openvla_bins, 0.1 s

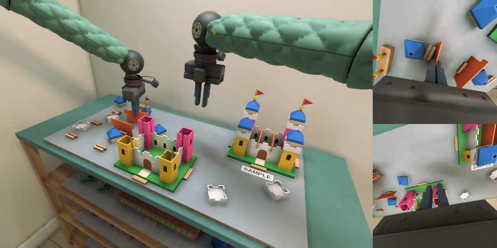R 47 -71 615, -5 86 50, 89 27 -36, 13. L -212 -47 812, -6 86 51, -21 49 -85, 2. Base. Camera 441, 5 -86 -51

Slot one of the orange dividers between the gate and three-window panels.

128 128 128 128 128 128 31 128 121 123 128 127 127 0 128 128 128
